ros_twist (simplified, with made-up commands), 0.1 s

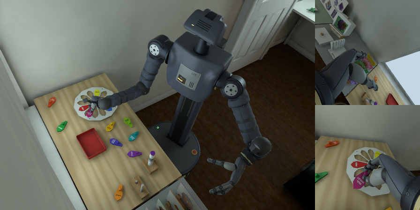R 414 -449 86, 27 -27 -92, -70 -71 1, 7, tips 15 33 124, 24 55 126, 6 55 125, -10 41 62, -21 40 57. L 520 349 447, 42 -79 -45, -73 -59 35, 96, tips 15 12 123, 21 -106 124, 4 -106 125, -13 -107 122, -28 -104 102. Base. Camera 992 291 1317, -56 -28 -78, -57 81 12

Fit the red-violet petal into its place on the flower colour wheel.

right_twist: {linear: {x: -0.049, y: -0.081, z: -0.031}, angular: {x: 0.04, y: -0.03, z: -0.63}}
right_gripper: {position: 0.000}
right_thumb: {thumb_x: 0.000, thumb_y: 0.000, thumb_z: 0.000}
right_index: {index_x: 0.000, index_y: 0.000, index_z: 0.000}
right_middle: {middle_x: 0.000, middle_y: 0.000, middle_z: 0.000}
right_ring: {ring_x: 0.000, ring_y: 0.000, ring_z: 0.000}
right_little: {little_x: 0.000, little_y: 0.000, little_z: 0.000}
left_twist: {linear: {x: 0.000, y: 0.000, z: 0.000}, angular: {x: 0.00, y: 0.00, z: 0.00}}
left_gripper: {position: 0.096}
left_thumb: {thumb_x: 0.000, thumb_y: 0.000, thumb_z: 0.000}
left_index: {index_x: 0.000, index_y: 0.000, index_z: 0.000}
left_middle: {middle_x: 0.000, middle_y: 0.000, middle_z: 0.000}
left_ring: {ring_x: 0.000, ring_y: 0.000, ring_z: 0.000}
left_little: {little_x: 0.000, little_y: 0.000, little_z: 0.000}
cmd_vel: {linear: {x: 0.000, y: 0.000}, angular: {z: 0.00}}
